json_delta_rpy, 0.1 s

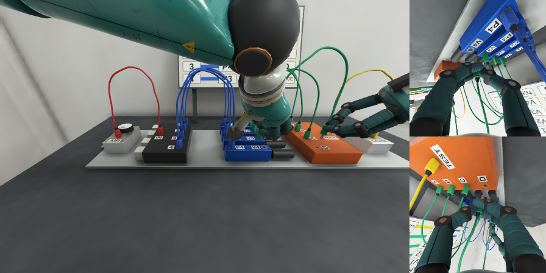R 512 -303 105, 42 58 -70, -91 32 -28, 0, tips 0 -8 144, 12 -1 143, -12 14 147. L 508 -143 102, 59 -40 -70, 74 61 28, 0, tips 0 8 145, 12 2 143, -12 -14 147. Base. Head 0 29. Camera 199 0 249, 88 0 -48, 0 -100 0

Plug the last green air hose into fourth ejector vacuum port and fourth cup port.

{"right": {"position": {"x": 0.6, "y": 0.0, "z": -4.6}}, "left": {"position": {"x": -1.3, "y": -0.3, "z": -4.4}}}
